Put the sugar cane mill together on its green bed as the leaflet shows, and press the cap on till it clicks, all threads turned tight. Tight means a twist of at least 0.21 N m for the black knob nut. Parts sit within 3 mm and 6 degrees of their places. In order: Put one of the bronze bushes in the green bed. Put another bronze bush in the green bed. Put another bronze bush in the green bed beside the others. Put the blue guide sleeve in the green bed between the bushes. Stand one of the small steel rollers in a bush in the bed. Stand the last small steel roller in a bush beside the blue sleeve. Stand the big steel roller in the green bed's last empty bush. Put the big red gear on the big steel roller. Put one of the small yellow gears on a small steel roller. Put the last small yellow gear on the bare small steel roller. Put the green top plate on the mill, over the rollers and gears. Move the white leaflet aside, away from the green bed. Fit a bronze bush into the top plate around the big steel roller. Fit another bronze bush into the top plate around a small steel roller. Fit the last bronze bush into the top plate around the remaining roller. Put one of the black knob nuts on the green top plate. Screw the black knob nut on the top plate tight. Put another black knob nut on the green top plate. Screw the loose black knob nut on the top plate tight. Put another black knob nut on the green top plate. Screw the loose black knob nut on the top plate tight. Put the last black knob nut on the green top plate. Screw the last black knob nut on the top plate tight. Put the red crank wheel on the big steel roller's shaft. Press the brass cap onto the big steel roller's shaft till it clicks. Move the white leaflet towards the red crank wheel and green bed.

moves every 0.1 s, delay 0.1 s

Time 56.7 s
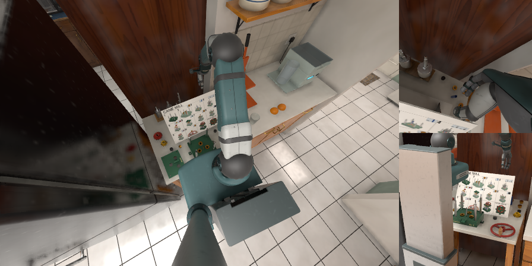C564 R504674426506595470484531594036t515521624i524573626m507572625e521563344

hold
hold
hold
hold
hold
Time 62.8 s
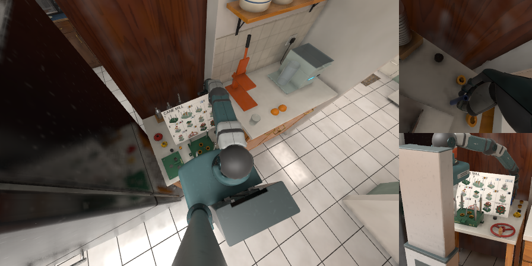C564 R516737441513593466480536591008t514535624i524558625m506559624e524629359

R496466497501499500500t502507498
R493453491501498500500
R490446487501498500500t502508498i499495499m500496499
R489444484500497500500t502509497i499495498
R488444483500496500500
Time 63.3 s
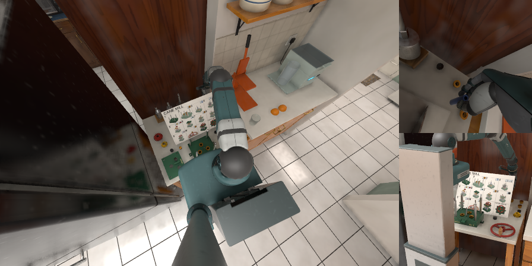C564 R513716437513594469477534591008t515536624i524558625m506559625e523604360

R487444483500496500500m500496498
R487444484500497500500
R488445484499497500500
R488445483499496500500
R487445483500496499500
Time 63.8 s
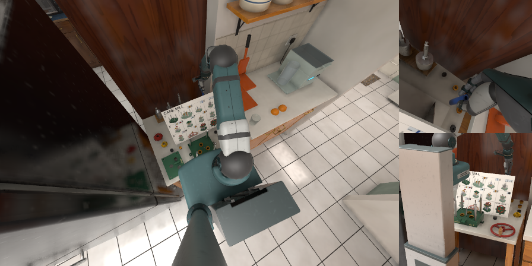C564 R506685428516594471471533590007t515536624i524559625m506559625e520571349

R488447480499496499500
R489451474496496499500
R492464465493497499500
R497483457489499498500
R501498457488499498500t502507498i499494498
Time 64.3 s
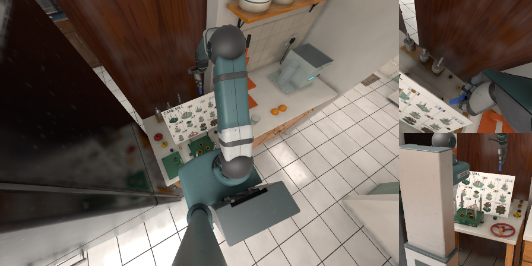C564 R502664412519592465467539586007t515536624i524559625m506559625e519554336

R502506463488500498500
R502506475491500498500
R501504488
R500501497
hold
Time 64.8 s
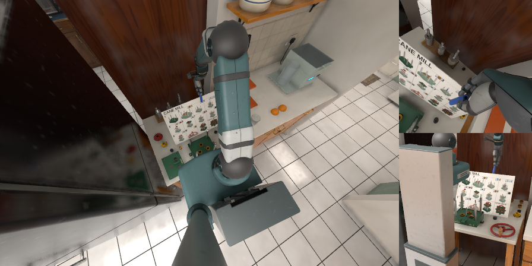C564 R503666401521587455467550580007t515536624i524558625m506559625e519552334

hold
B496500500
B484500500
B469500500
B462500500
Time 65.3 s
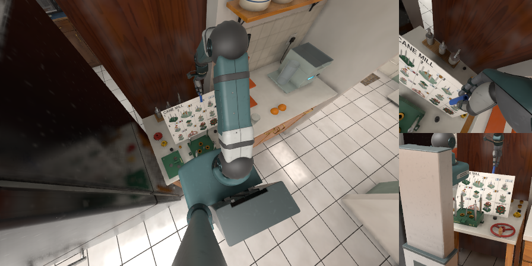C564 R503667400522586454468551580007t515536624i524558625m506559625e519552334

B467500500
B481500500
hold
hold
hold
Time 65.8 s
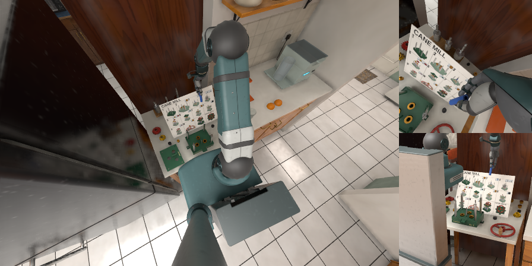C564 R503666401521587455467550580007t515536624i524558625m506559625e519552334

hold
hold
hold
hold
hold
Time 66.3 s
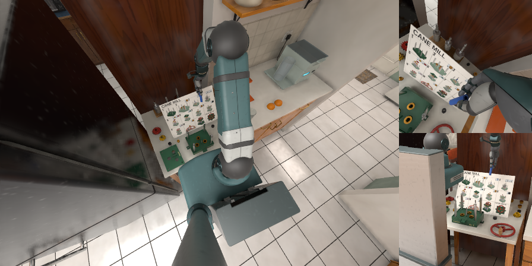C564 R503666401521586455467550580007t515536624i524558625m506559625e519552334

hold
B497500500
B486500500
B470500500
B458500500
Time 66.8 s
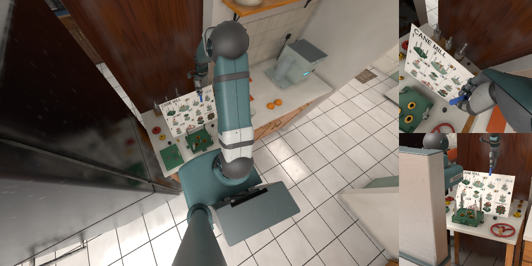C564 R503667400522586454468551580007t515536624i524558625m506559625e519552334

B455500500
B463500500
B479500500
hold
hold
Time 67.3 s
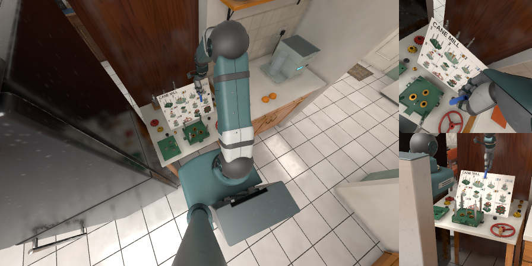C564 R502666401521587455467550580007t515536624i524558625m506559625e518552336

hold
hold
R500507489503500501500
R498518480506500502500
R496528470509500502500
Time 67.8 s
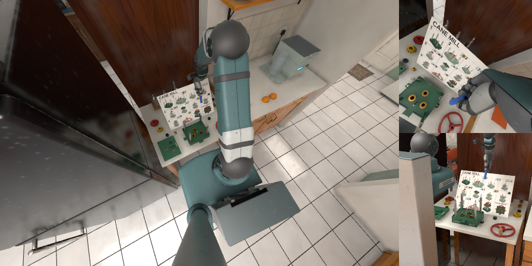C564 R502668398521588457467548581007t515536624i524558625m506559625e518551334

R495534462511500503500
R495536457512499504500
R495537456512499504500
R495536456512499504500
R494536457512498504500
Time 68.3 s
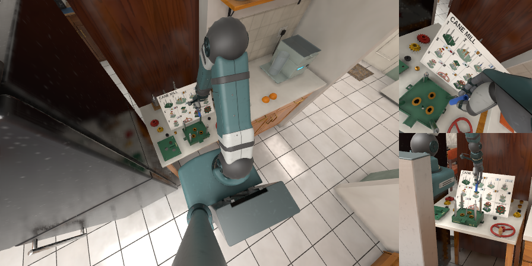C564 R500686379516596475464529589007t515536624i524558625m506559625e516548330

R495534459511498504500t503507498i498493498m500495498
R495531464509498504500
R496527474507498503500
R497524484504498502500
R499517493502499501500
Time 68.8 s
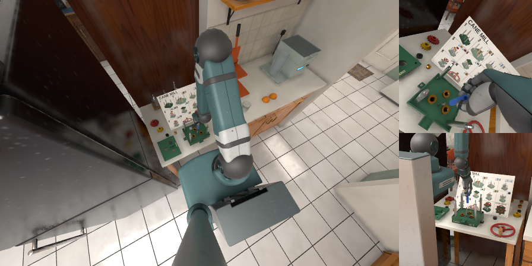C564 R498702362510599491459512591008t516535624i523558625m506558624e510557337

R499510498
R500504500
hold
R500500500
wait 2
Rt501508498i499494498m500497498
hold
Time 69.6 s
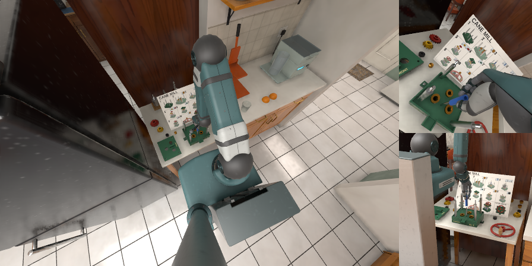C564 R497706361509599492459511590008t516535624i523558625m506558624e508563341

hold
hold
R500504501
R499507501
R499510501
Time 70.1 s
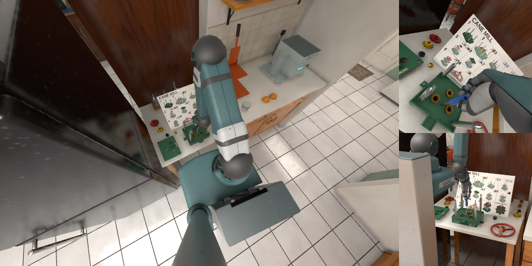C564 R497707361510599492459511590008t515535624i524558625m507559624e508563341

R499510501
R500510499
R500510499
R500513500
R500516501
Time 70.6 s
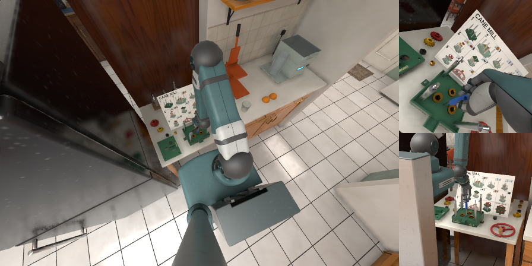C564 R497713361509599492459511590008t515535624i524558625m507559624e506568345

R501520500
R501522500
R500521500
R500519500
R500514500
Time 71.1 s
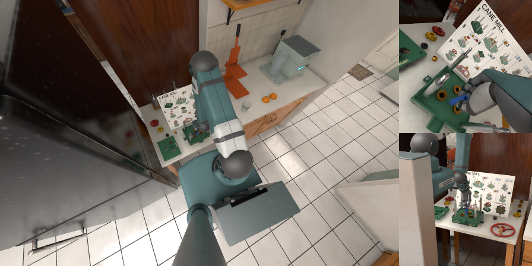C564 R497723361509599492459511590008t515535624i524558625m507559624e505579350

R500510500
R500506500
hold
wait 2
Rt500504499i499497499m500498499
Rt500499500i500499500m500499500
